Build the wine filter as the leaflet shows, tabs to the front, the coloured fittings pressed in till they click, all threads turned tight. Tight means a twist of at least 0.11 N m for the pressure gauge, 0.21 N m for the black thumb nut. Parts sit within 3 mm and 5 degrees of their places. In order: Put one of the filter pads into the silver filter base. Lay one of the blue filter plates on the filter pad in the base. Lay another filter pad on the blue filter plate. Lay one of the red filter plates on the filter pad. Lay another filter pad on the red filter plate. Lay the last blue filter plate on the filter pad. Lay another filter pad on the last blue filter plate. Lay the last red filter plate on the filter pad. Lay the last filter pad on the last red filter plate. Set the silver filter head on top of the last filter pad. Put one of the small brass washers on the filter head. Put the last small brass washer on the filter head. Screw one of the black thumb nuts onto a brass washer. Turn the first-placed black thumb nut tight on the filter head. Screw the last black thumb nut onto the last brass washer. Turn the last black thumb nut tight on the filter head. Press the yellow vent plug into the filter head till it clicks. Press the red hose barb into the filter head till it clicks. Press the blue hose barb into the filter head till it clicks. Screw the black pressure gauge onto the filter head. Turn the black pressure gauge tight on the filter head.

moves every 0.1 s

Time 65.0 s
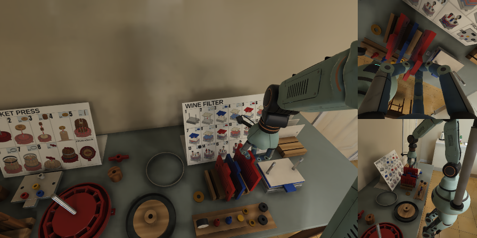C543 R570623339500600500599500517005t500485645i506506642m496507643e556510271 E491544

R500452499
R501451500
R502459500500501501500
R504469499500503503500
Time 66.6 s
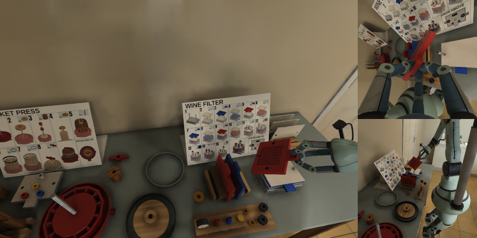C543 R599612329438564545553577464005t500485645i506506642m496507643e579513270 E491544

R519518490514520517500
R517520491515521516500
R515521492516521515500
R514522493516521513500
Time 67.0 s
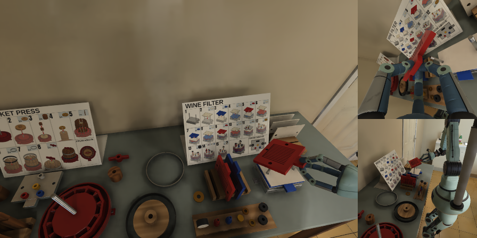C543 R607620326445535576522594472005t500485645i506507642m496507643e598520270 E491544

R513524494517522511500
R512524495517523509500
R510523496515521507500
R508521496513519505500
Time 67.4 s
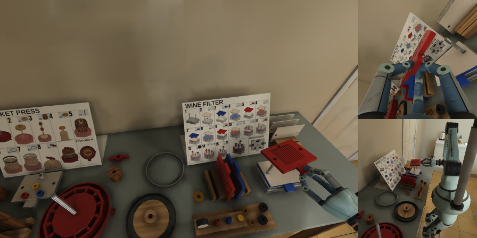C543 R613630324470509595503600492005t500485645i506506642m496507643e618536270 E491544

R506517497510515503500
R504512498507511502500
R501507499503506501500
R500503499501502500500
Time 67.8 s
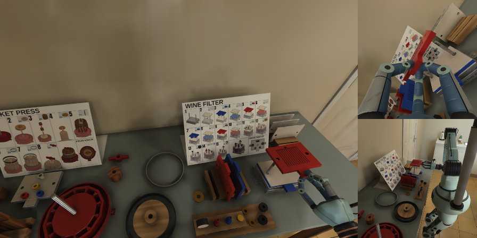C543 R615635323484501599501600499005t500485645i506506642m496507643e628547271 E491544

R499500500501501500500
R500500500
hold
hold
hold
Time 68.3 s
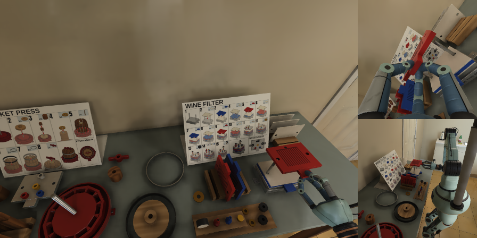C543 R615635323484500599501600500005t500485645i506506642m496507643e628548271 E491544

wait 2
R500500500501500501500
R499502500
R499504500502500502500
R499505501502500502500
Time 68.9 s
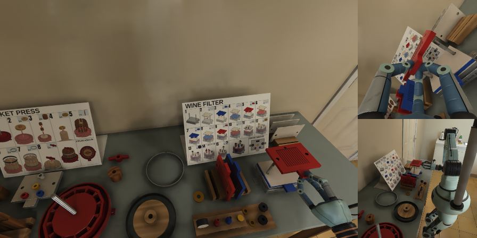C543 R614636323484499599499600501005t500485645i506506642m496507643e629550272 E491544

R500506501502500502500
R500506500502500502500
R499506500502500502500
R499505500502500501500
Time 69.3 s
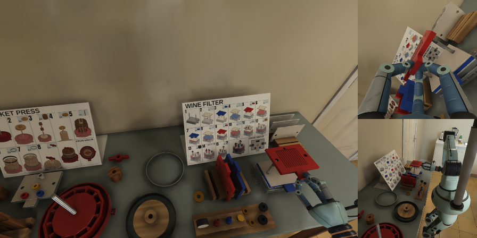C543 R614638323484496599496600504005t500485645i506506642m496507643e632555273 E491544

R500505500
R500505500
R500505500
R500505500
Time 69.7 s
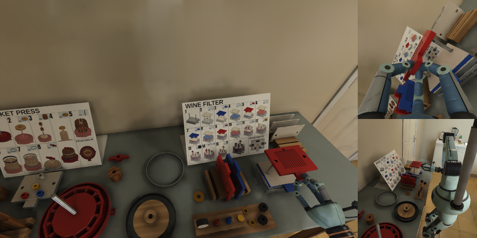C543 R614640323484495599496600505005t500485645i506506642m496507643e633558274 E491544

R500505500
R500505500
R500506500
R500506500
